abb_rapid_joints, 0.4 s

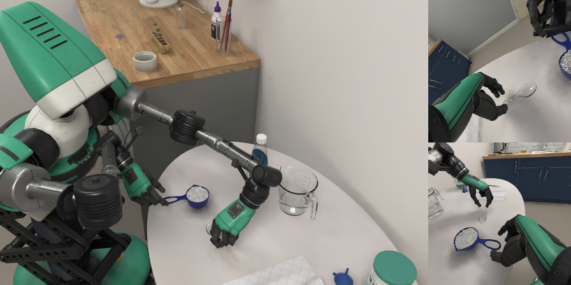R joints 118 6 -103 136 -125 115 11, 386 42 818, 49 38 -78, 62 -79 0, 24, tips 15 20 124, 15 75 126, 6 43 74, -10 40 66, -22 39 60. L joints 95 3 -59 40 96 -100 -85, 603 -10 791, -4 2 -100, 55 84 0, 22, tips 15 -28 124, 24 -65 126, 6 -66 125, -10 -40 66, -22 -39 60. Torso joints 110. Camera 848 -708 1687, -30 74 -61, 92 38 1
T_ROB_R: MoveAbsJ [118.1,6.2,-103.3,135.5,-124.9,114.7,10.6], vmax, fine, tool0;
T_ROB_R: g_MoveTo 24.5;
T_ROB_R: Set_thumb [15.3,19.6,124.0];
T_ROB_R: Set_index [15.3,74.8,125.7];
T_ROB_R: Set_middle [6.0,43.4,74.3];
T_ROB_R: Set_ring [-10.0,40.2,66.3];
T_ROB_R: Set_little [-21.6,38.7,59.6];
T_ROB_L: MoveAbsJ [95.2,3.3,-59.4,40.5,96.1,-99.7,-85.1], vmax, fine, tool0;
T_ROB_L: g_MoveTo 22.3;
T_ROB_L: Set_thumb [15.2,-28.1,124.4];
T_ROB_L: Set_index [23.5,-65.2,125.7];
T_ROB_L: Set_middle [5.8,-65.6,125.4];
T_ROB_L: Set_ring [-9.7,-40.4,66.2];
T_ROB_L: Set_little [-21.5,-39.3,59.6];
Set_torso [109.7];

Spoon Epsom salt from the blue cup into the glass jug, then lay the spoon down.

T_ROB_R: MoveAbsJ [121.6,4.9,-104.2,132.5,-120.0,109.6,8.6], vmax, fine, tool0;
T_ROB_R: g_MoveTo 23.9;
T_ROB_R: Set_thumb [15.4,19.6,124.0];
T_ROB_R: Set_index [15.1,74.7,125.3];
T_ROB_R: Set_middle [6.5,43.4,74.2];
T_ROB_R: Set_ring [-10.1,40.4,65.9];
T_ROB_R: Set_little [-21.2,38.7,59.5];
T_ROB_L: MoveAbsJ [93.6,3.2,-60.1,40.0,95.6,-98.6,-86.9], vmax, fine, tool0;
T_ROB_L: g_MoveTo 22.4;
T_ROB_L: Set_thumb [15.2,-28.5,124.4];
T_ROB_L: Set_index [23.6,-64.9,125.6];
T_ROB_L: Set_middle [5.8,-65.2,125.4];
T_ROB_L: Set_ring [-10.2,-40.4,66.3];
T_ROB_L: Set_little [-21.4,-39.4,59.5];
Set_torso [108.8];
